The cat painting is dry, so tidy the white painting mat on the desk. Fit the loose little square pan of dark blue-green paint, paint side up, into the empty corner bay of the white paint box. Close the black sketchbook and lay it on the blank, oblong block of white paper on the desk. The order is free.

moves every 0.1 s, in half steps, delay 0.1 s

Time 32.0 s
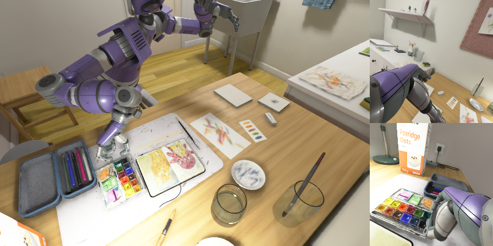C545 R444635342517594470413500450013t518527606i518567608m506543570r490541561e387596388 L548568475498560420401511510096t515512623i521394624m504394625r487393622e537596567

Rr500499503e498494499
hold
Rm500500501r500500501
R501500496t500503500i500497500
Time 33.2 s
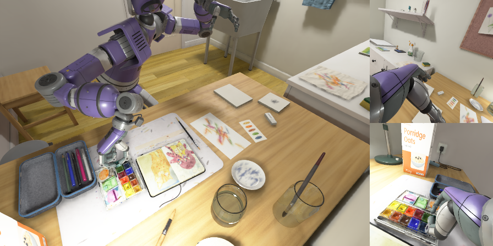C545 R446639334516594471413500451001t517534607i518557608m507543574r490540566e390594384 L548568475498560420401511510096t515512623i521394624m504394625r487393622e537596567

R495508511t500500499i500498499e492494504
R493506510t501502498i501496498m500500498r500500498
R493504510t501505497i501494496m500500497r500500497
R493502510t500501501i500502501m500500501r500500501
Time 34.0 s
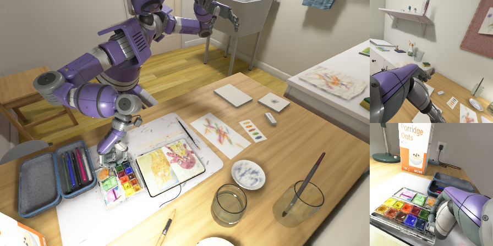C545 R445640336517594470413500451000t517538606i519556608m507543575r490540566e388594386 L548568475498560420401511510096t515512623i521394624m504394625r487393622e537596567

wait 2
R500492500t500498500i499503500
R501482503t501491500i499509500
R507472512t500488501i499512500
R512468518i499508500
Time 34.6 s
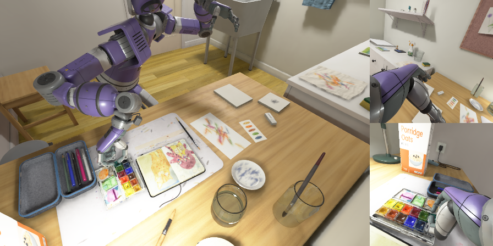C545 R445637337517594470413500451009t518530607i518564608m507543575r490540566e388594386 L548568475498560420401511510096t515512623i521394624m504394625r487393622e537596567

R512468518t499496500
R510476514
R504486508t500500499
hold
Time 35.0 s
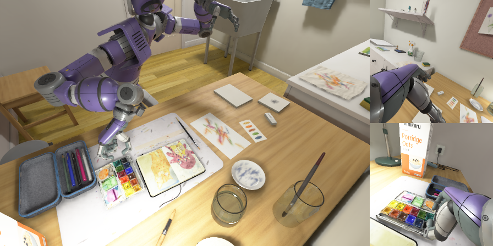C545 R447632340517594470413500451014t517526607i517568608m507543575r490540566e389594385 L548568475498560420401511510096t515512623i521394624m504394625r487393622e537596567

hold
R500500500
R500498500 L500498500
R500488500e501502503 L500488500e501496491
R500474500499500497500e499488502 L497470501e501486484
R501456498e498466499 L497454501e501472481
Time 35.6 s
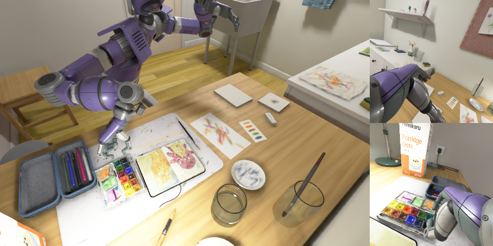C545 R447631340516594470413500451014t517526606i517568608m507543575r490540566e389594385 L548567475498560420401511510096t515512623i521394624m504394625r487393622e537596567

R501448498e499454497 L499448502e500466483
R500448500e501450496 L500448500500500500500e497464483
R500460500e499450497 L501460498e492470490
R500476500501500503500e499460497 L501478498e493484493
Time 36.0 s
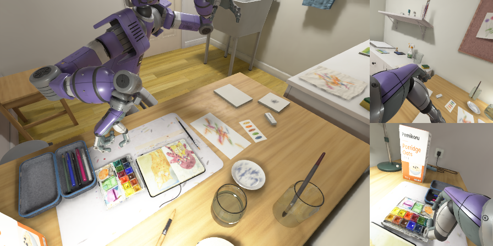C545 R447620340518594470413501451014t517526606i517568608m507543575r490540566e389584385 L548555475498560420401511510096t515512623i521394624m504394625r487393622e536588562

L503496499e494500494
L503504499
hold
hold
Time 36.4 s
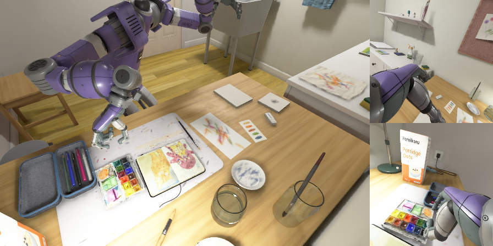C545 R447618340517594470413500451014t517526606i517568608m507543575r490540566e389581384 L548554475498560420401511510096t515512623i521394624m504394625r487393622e535588562

hold
R524500492500474507500t499495500i499505500
R549500487498450513500t498491502i499509500
R565500486499436516500t498492501
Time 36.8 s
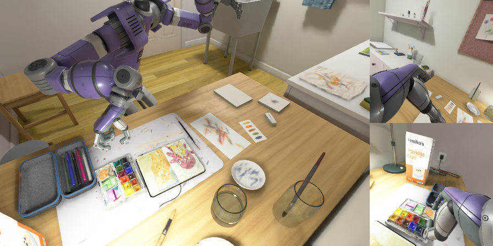C545 R450618339517594472419497441019t517523606i517571608m507543575r490540566e389581384 L548554475498560420401511510096t515512623i521394624m504394625r487393622e535588561

R566500491499436516500t499495500
R565502496499436516500t500498499
R567504501498434518500e511486491
R568506507498434518500t501500500e511484491
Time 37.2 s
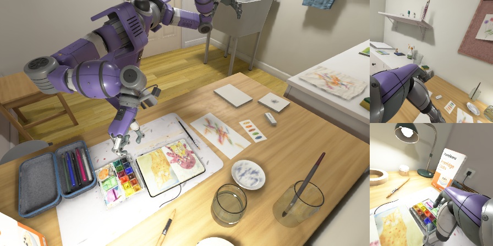C545 R465619338516597480459488410028t516517607i516577608m507543575r490540566e393577381 L548554475499560420401511510096t515512623i521394624m504394625r487393622e536588561

R569508512499436516500e511488491
R569508520499436516500e514490490
R565512525499436516500e511488491
R564512531499434516500
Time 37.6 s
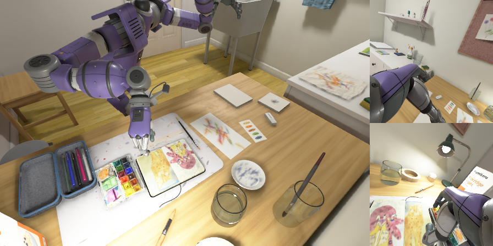C545 R477620341512598485498485401028t516517607i516577608m507543575r490540566e395575379 L548554475498560420401511510096t515512623i521394624m504394625r487393622e536588561

R560514536499434516500
R555514540499436516500
R552516545499436516500
R545518547499436516500
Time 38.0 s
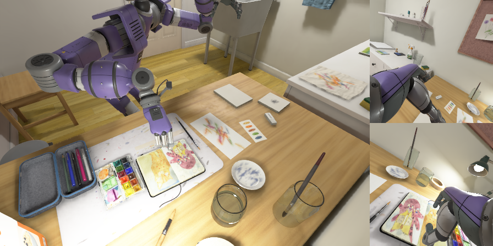C545 R489623349506599488544487411028t516517607i516577608m507543575r490540566e398574377 L548554475498560420401511510096t515512623i521394624m504394625r487393622e536588561

R541520550499436516500
R536520553500436517500
R533518556500436517500
R527520557499436516500
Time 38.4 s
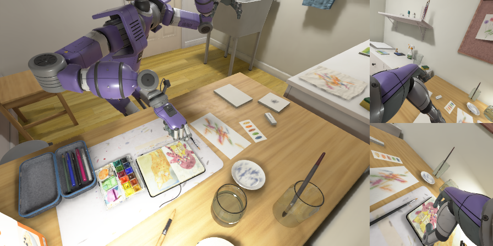C545 R497627359499599489580494440028t516517607i516577608m507543575r490540566e402573376 L548554475498560420401511510096t515512623i521394624m504394625r487393622e536588561

R522520553499440516500
R511512534501462510500
R503504514501484503500
hold
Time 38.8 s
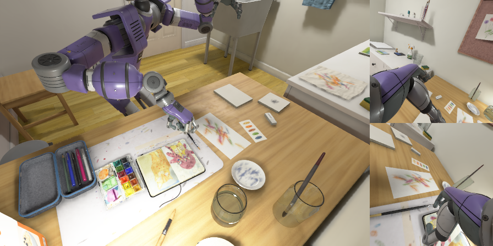C545 R500630368495599487596501470028t516517607i516577608m507543575r490540566e405572374 L548554475498560420401511510096t515512623i521394624m504394625r487393622e536588561

R500500500500500500500
hold
hold
R504518491509500497500
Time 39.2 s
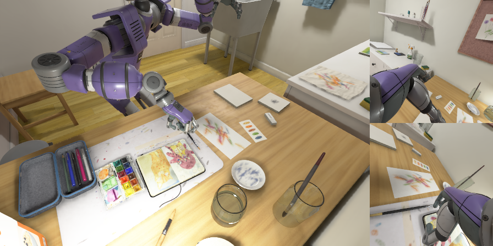C545 R500630368495599487596501471028t516517607i516577608m507543575r490540566e405572374 L548554475498560420401511510096t515512623i521394624m504394625r487393622e536588561

R508536481518500495500
R508544477518500495500
R508538481515500496500
R505530489509500497500
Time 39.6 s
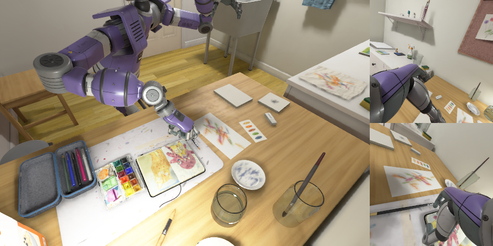C545 R502637365497600497596502471028t516517607i516577608m507543575r490540566e406572373 L548554475498560420401511510096t515512623i521394624m504394625r487393622e536588561

R502524497
R500520500
R500518500
R500512500
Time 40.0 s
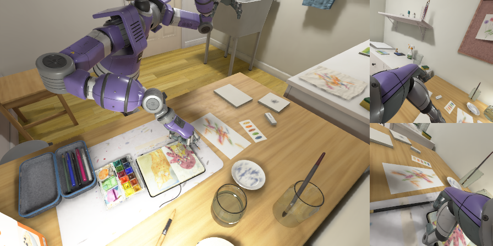C545 R502643364498600500596502471028t516517607i516577608m507543575r490540566e408572373 L548554475498560420401511510096t515512623i521394624m504394625r487393622e536588561

R500504500
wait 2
Rt500506500i500495500
hold
Ri501495500
